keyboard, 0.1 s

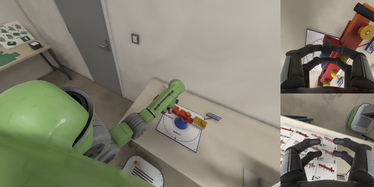R 650 613 -245, 0 100 0, -97 0 23, 28, tips 18 -22 130, 18 22 130, -18 22 130, -18 -22 130. L 199 684 380, 0 100 0, 28 1 96, 17, tips 18 14 131, 18 -18 130, -18 -6 130, -18 6 130. Base. Camera 855, 0 79 61, 100 0 0

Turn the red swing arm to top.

R> w1 L> d5 w10 e4 x15
